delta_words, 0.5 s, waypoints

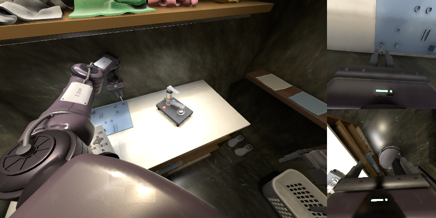R 408 392 42, 0 100 0, 3 0 -100, 110. L -334 572 614, 0 100 0, -93 0 -38, 19. Base. Camera 686, 0 77 64, 100 0 0

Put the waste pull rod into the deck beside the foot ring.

R right 0 L right 1 down 3 tipaway 0 close 19 B500500500
